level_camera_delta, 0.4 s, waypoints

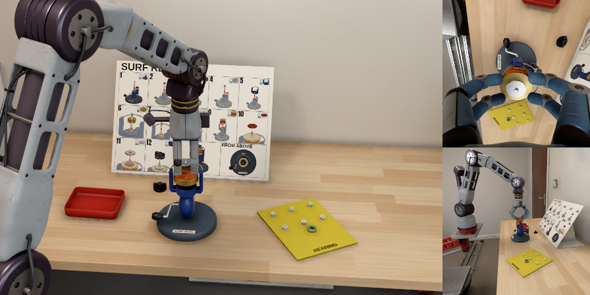R -70 792 1289, 0 100 0, -6 0 100, 37, tips 18 -27 130, 18 26 130, -18 26 130, -18 -26 130. Camera 952, 1 50 87, 100 -1 0

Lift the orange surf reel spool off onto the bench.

R501437499500501500485t500502499i500496499m500496499r500504499
